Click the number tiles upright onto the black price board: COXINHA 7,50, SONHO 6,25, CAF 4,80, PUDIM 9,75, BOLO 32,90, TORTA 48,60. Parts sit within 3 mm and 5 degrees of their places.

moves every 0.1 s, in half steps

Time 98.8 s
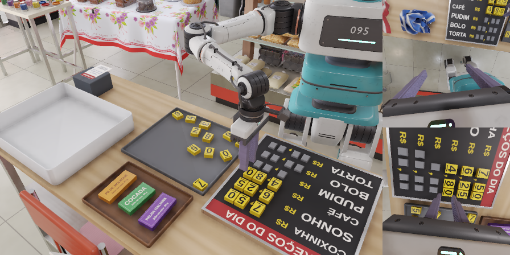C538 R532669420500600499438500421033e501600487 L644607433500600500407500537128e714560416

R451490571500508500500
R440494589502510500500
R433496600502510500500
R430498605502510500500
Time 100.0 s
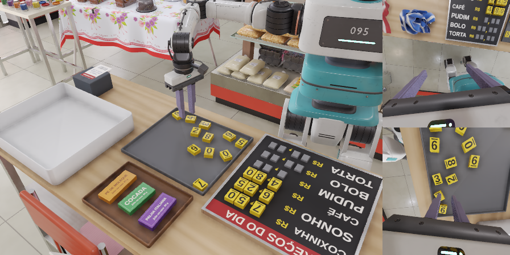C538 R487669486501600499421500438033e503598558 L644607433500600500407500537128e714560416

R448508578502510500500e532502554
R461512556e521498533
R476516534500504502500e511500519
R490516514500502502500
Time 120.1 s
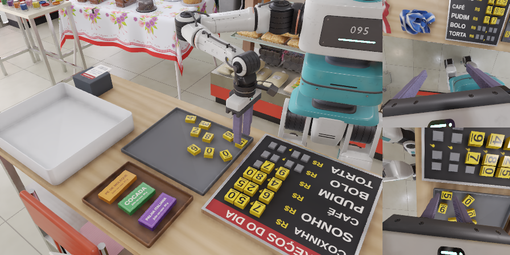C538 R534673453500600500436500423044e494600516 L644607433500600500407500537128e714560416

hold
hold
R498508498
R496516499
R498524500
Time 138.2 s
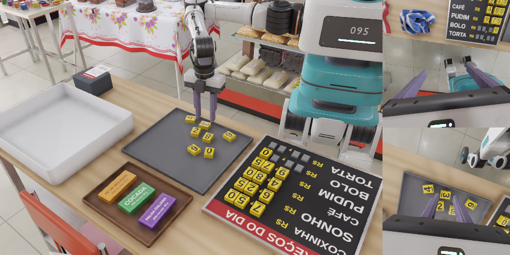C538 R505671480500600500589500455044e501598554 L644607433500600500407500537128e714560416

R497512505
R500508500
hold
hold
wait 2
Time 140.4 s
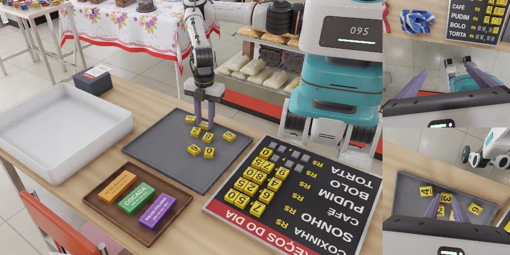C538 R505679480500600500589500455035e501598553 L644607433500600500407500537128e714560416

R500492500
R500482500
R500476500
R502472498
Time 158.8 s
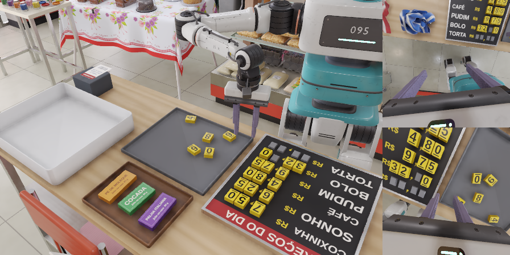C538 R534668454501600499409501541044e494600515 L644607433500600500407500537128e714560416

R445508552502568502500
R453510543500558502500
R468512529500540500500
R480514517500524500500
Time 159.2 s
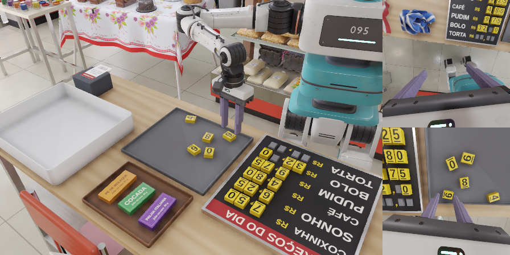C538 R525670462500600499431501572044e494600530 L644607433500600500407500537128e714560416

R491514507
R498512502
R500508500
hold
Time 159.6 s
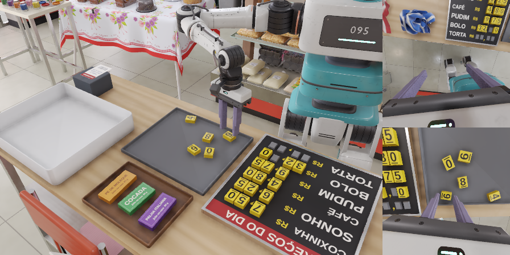C538 R525672463500600499432501574044e494600532 L644607433500600500407500537128e714560416

hold
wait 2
R500508500
R500518500
R500524500
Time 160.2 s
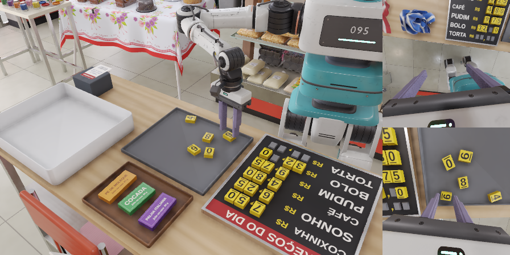C538 R525674463500600499432500573044e494600531 L644607433500600500407500537128e714560416

R502526500
R500520500
R500512500
hold
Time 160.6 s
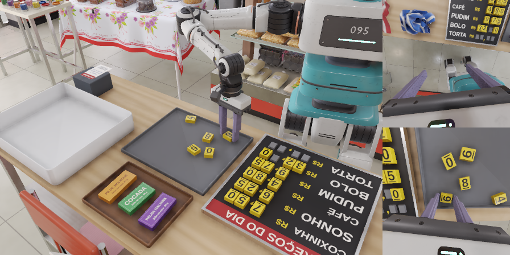C538 R525679463500600499432500573044e494601531 L644607433500600500407500537128e714560416

R500502500
R500500500500500500481
hold
hold
hold
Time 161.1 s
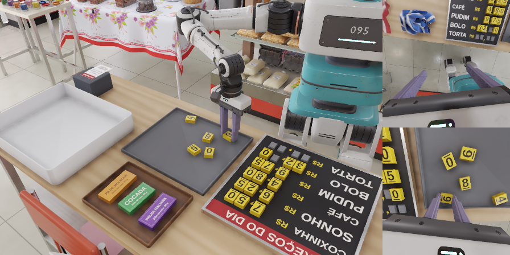C538 R525679463500600499432501574035e494601531 L644607433500600500407500537128e714560416

hold
hold
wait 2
R500492500
R500482500
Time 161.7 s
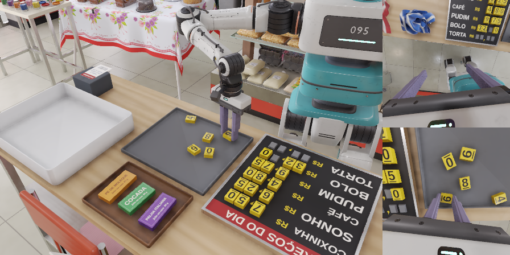C538 R525678463500600499432500573035e494601531 L644607433500600500407500537128e714560416

R500476500
R500472500
R505470495502492500500
R513470488502482500500e495490480
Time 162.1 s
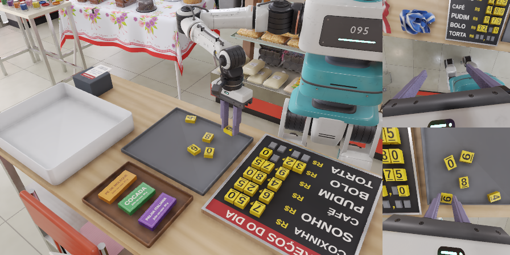C538 R526671462500600500429500570035e494600531 L644607433500600500407500537128e714560416

R521474477500466500500e495490464
R532478469500448500500e495492450
R541484460500436500500
R546490455500428500500
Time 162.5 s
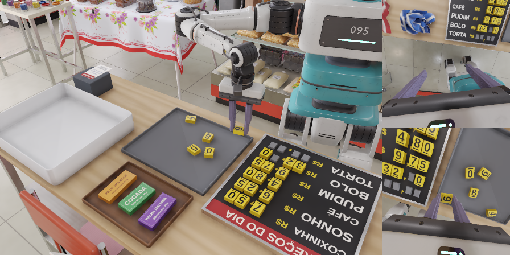C538 R533667454500600500406500535035e493599520 L644607433500600500407500537128e714560416

R548496453500426500500
R548500453498426498500
R548500453498424498500
R548500455498424500500e516494427
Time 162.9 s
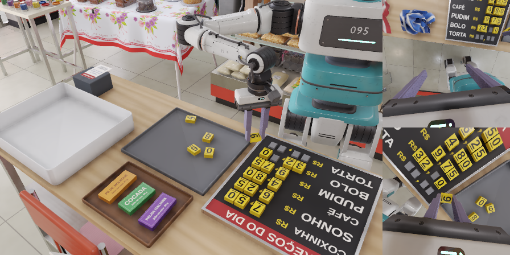C538 R544667444500600500403500478035e495599504 L644607433500600500407500537128e714560416

R548502455500426500500
R546502453500426500500
R543506460500432500500
R536510465498444500500
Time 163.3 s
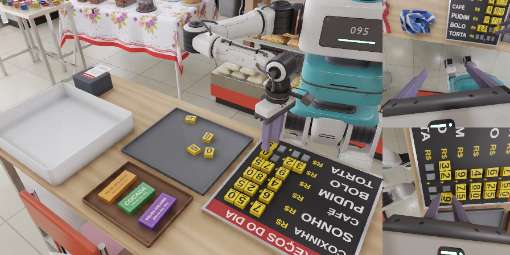C538 R554668435500600501428500431035e500599488 L644607433500600500407500537128e714560416

R525512474498460498500
R514514486498476498500
R507514495500488500500
R502514500
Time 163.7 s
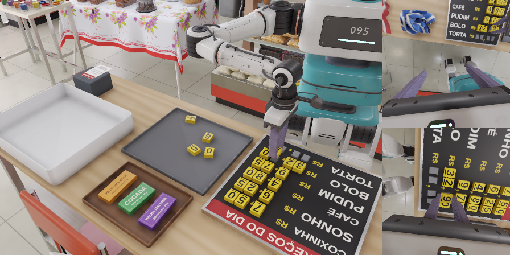C538 R557671432500600500440500420035e503601484 L644607433500600500407500537128e714560416

R500508500
hold
hold
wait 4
R500508500
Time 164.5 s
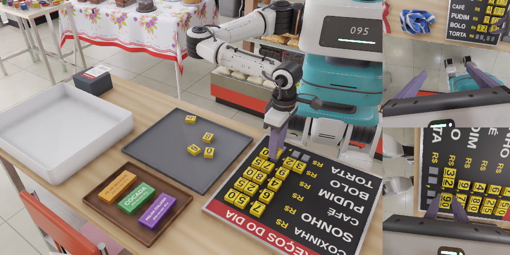C538 R557671432500600500440500420035e503601484 L644607433500600500407500537128e714560416

R500516500
R500520500
R500518500
R500516500
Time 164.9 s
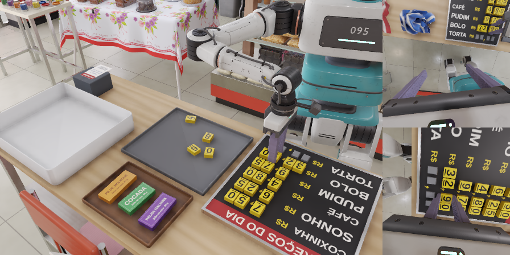C538 R557675432500600500440500420035e503603484 L644607433500600500407500537128e714560416

R500516500
R500518500
R500526500
R498530500
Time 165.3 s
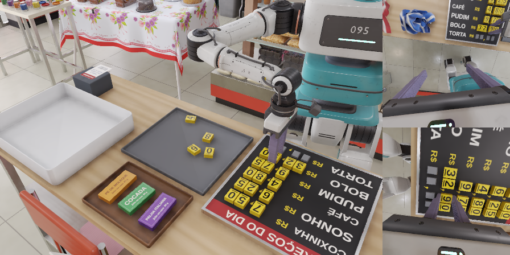C538 R557676432500600500440500420035e503604484 L644607434500600500407500537128e714560416

R498534500
hold
hold
R498522500e500502500
R498512500e500498500
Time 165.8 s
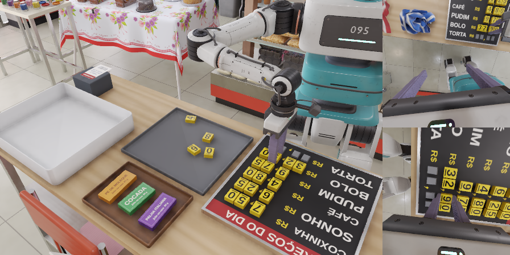C538 R557676432500600500440500420035e503603484 L644607434500600500407500537128e714560416

R498504500e498498502
R498498500
R500496500
hold
hold
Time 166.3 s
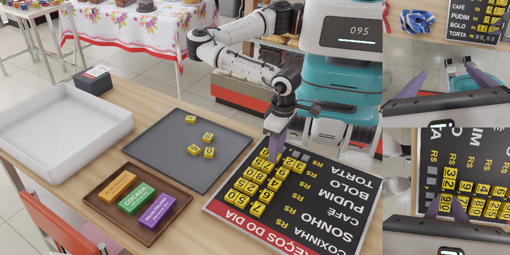C538 R557676432500600500440500420035e503603484 L644607433500600500407500537128e714560416

R498498498500500500510
R498500500500500500506
hold
hold
hold
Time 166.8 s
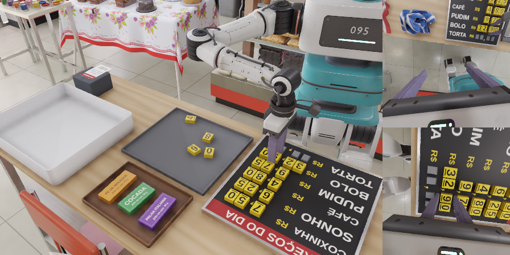C538 R557676432500600500440500420042e503603484 L644607433500600500407500537128e714560416

R500500500
hold
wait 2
R500492500
R500482500
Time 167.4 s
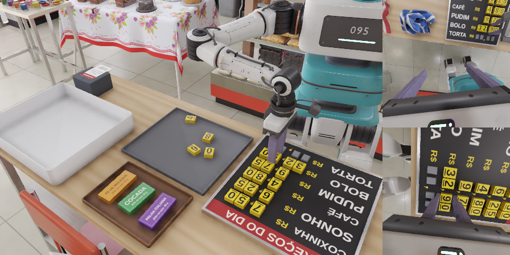C538 R557676432500600500440500420041e503603484 L644607433500600500407500537128e714560416

R500474500
R498472502500502500503
R489478512500506500500
R477484521500512500500
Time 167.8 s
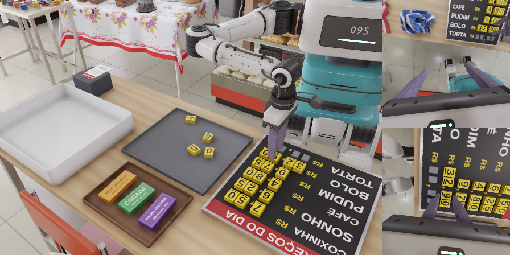C538 R556670433500600500438500421041e502600485 L644607433500600500407500537128e714560416

R455488539500522500500
R435490557500534500500
R417494574500544500500
R406498584502548500500
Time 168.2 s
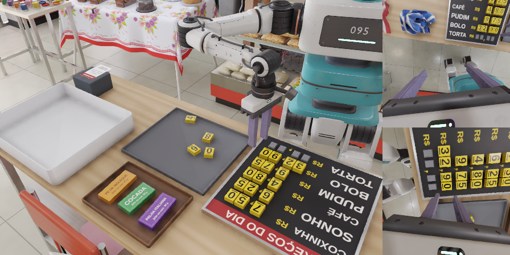C538 R542668445500600499421500439044e495600504 L644607433500600500407500537128e714560416

R403498586502550500500
R403500586502550500500
R403500588502550502500
R403500586500550502500
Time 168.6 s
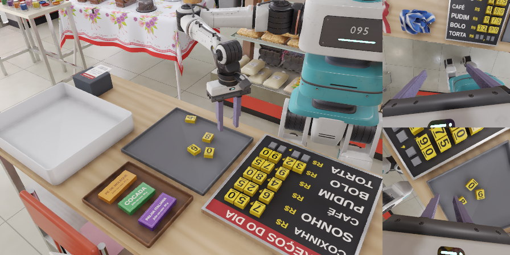C538 R521668464501600500404501473044e495599535 L644607433500600500407500537128e714560416

R403502586500550502500
R405504586502550500500e536496600
R414508576502546500500e535500578
R426510565502538502500e530500558
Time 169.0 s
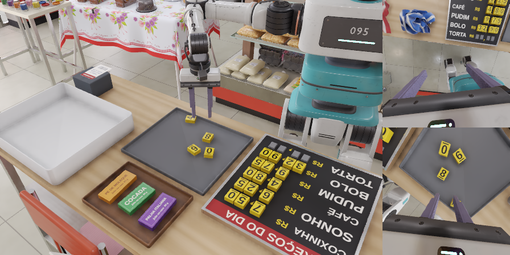C538 R500669482501600499401501511044e503598558 L644607433500600500407500537128e714560416

R448512546500526502500e519500536
R469514526500516502500
R486514512
R495514505502502500500
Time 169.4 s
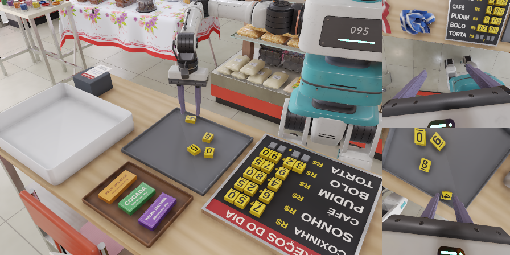C538 R492671489500600499403500525044e506598563 L644607433500600500407500537128e714560416

R500508500
hold
hold
hold
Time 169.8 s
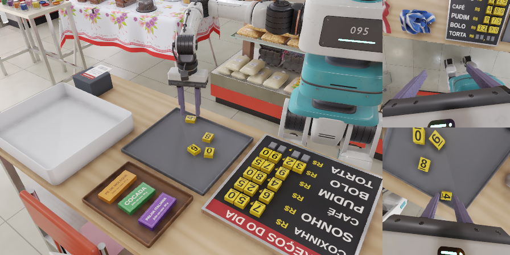C538 R492672489501600500403501525044e506598563 L644607433500600500407500537128e714560416

hold
R500508502
R501518504
R500524502
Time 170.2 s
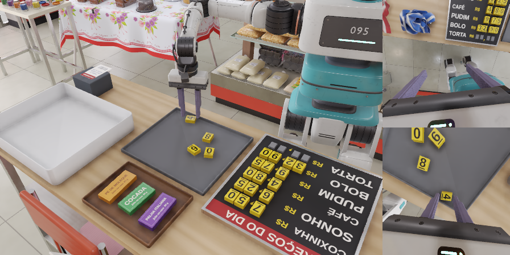C538 R492675490501600500403501525044e506597563 L644607433500600500407500537128e714560416

R500526500
R500520500
R500512500
R500506500
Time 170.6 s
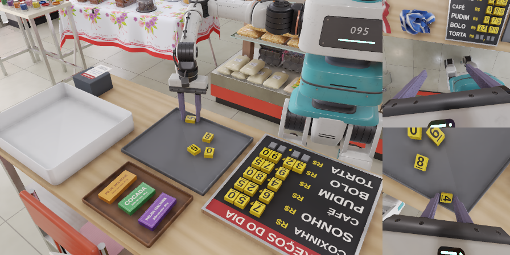C538 R492679490501600500403501525044e506597562 L644607433500600500407500537128e714560416

hold
hold
R500500500500500500481
hold
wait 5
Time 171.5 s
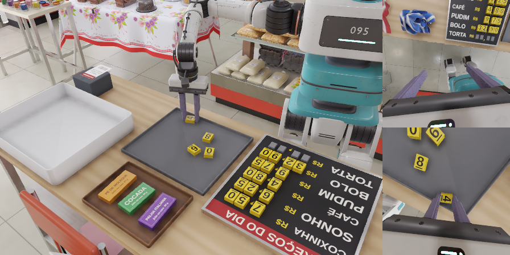C538 R492679490501600500403501525035e506597562 L644607433500600500407500537128e714560416

hold
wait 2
R500492500
R500482500
R500476500
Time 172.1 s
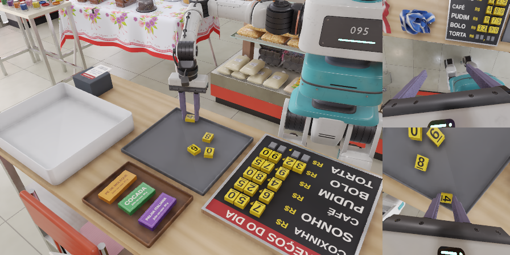C538 R492677490500600500403500525035e506597563 L644607433500600500407500537128e714560416

R502472500
R511470494500496500500
R524470485500492500500
R546474467500482500500
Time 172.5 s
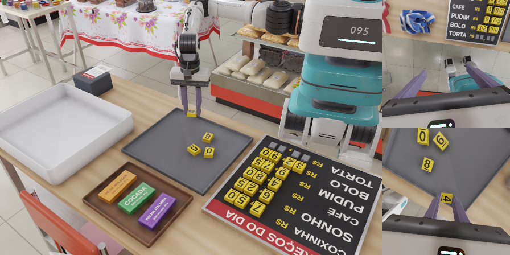C538 R495671488500600500402500522035e506597562 L644607433500600500407500537128e714560416

R566478453500474500500
R583484442500468500500
R594490437500464500500
R600496434500462498500
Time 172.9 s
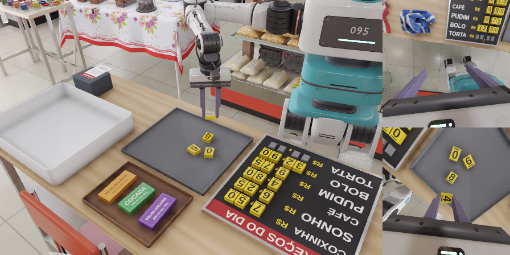C538 R512667476499600500400499498035e499598550 L644607433500600500407500537128e714560416

R600500434500462498500
R598500434500462498500e472502385
R598500434500462498500e483498375
R600500432498462498500e494498370
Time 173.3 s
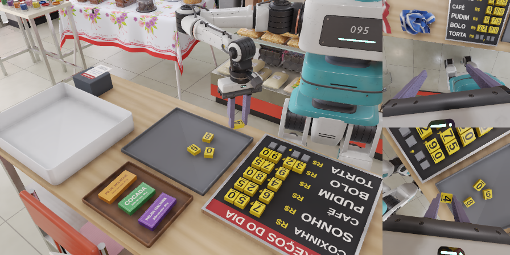C538 R534667461500600500405500469035e493599524 L644607433500600500407500537128e714559416

R600500434500462498500e508500366
R600498434500462498500e522500366
R600500434498462498500e535500370
R600502434498462498500
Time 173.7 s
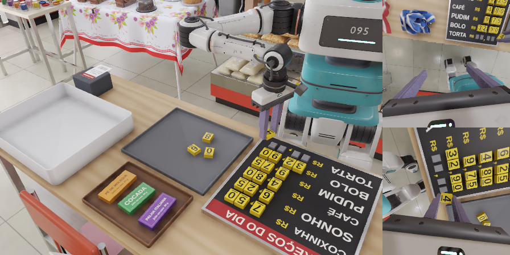C538 R557667447500600501418500443035e498598493 L644607433500600500407500537128e714560416

R596504434498464498500
R589506439500466498500
R576510449500470500500
R554512464498480500500
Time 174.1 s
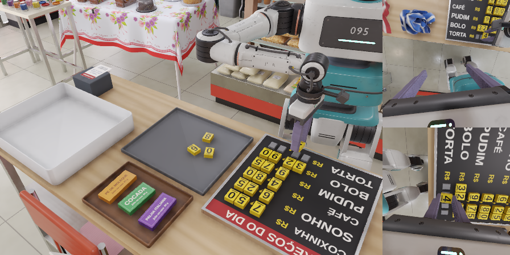C538 R576668433500600501436501423035e511600471 L644607433500600500407500537128e714560416

R532514480498488498500
R513514490
R502514498
hold
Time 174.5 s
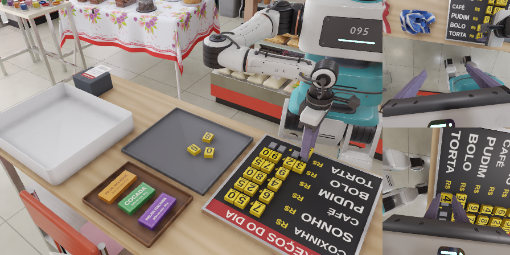C538 R580671431500600501440501420035e515602467 L644607433500600500407500537128e714560416

R500502500
hold
hold
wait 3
R500508500
